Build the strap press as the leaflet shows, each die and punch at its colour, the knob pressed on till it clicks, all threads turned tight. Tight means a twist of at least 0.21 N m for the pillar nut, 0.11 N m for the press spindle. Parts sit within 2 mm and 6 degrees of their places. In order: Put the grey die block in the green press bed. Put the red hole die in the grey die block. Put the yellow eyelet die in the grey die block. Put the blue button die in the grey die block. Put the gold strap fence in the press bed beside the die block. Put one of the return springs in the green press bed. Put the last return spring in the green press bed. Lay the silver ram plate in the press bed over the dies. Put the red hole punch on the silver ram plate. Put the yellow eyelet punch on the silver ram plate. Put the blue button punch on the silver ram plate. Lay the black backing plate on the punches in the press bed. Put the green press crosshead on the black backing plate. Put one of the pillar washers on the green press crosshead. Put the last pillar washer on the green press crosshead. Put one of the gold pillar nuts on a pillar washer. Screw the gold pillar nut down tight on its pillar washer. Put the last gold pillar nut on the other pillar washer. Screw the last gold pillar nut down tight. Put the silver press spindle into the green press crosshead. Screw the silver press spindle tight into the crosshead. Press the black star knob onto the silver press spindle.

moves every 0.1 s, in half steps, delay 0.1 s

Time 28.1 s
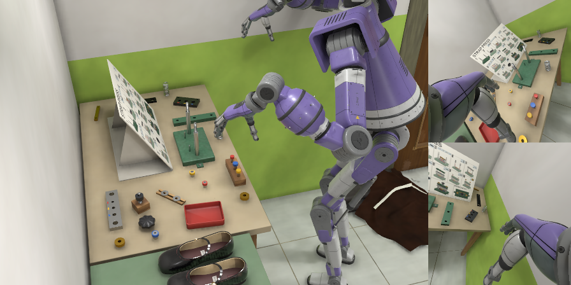C537 R538723727500600500407500536096t515488623i521606624m504606625r487607622e609703770 L512735575500600500593500464096t515512623i521394624m504394625r487393622e593726547

hold
R500502500 L500498500
R500508500
R500514500e498506505 Le494506497
R500520500499500498500e495512507 Le491512496
R500524500e492522507 L500498500e488516495
R500522500e492524507 Le486514494
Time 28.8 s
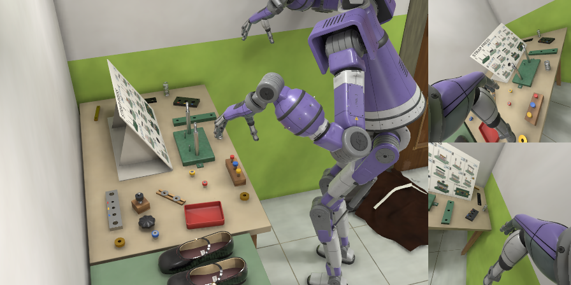C537 R538727727501600500407501536096t515488623i521606624m504606625r487607622e609706771 L512735575500600500593500464096t515512623i521394624m504394625r487393622e592728546

R500530500e492532507 Le483518493
R500532500e490534507 Le482520492
R500536500e490538507 Le479520491
R500538500e492542507 Le476522490
R500540500e492542507 Le476520490
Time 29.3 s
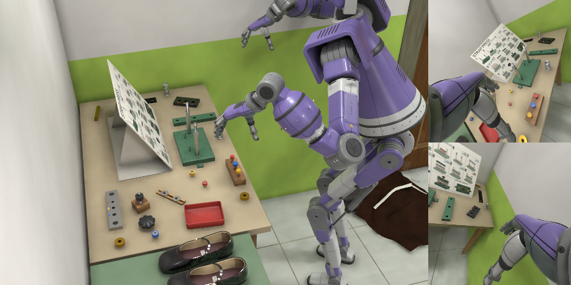C537 R538736727501600500407501536096t515488623i521606624m504606625r487607622e607716772 L512735575500600500593500464096t515512623i521394624m504394625r487393622e587733544

R500542500e494542506 Le476520490
R500542500e494542506 Le476520490
R500542500e493544504 Le477518492
R500500500
L499532503
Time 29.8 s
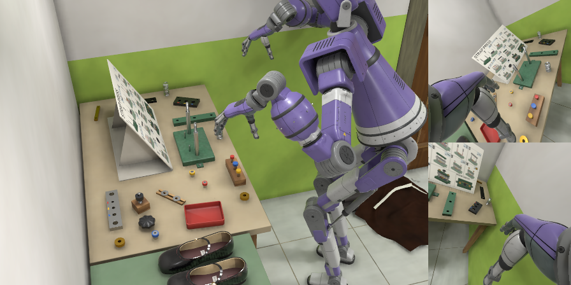C537 R538742727500600500407500536096t515488623i521606624m504606625r487607622e606722773 L512730575498600500593502464096t515512623i521394624m504394625r487393622e582735542

hold
hold
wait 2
B500501500
B501504501
B502509502
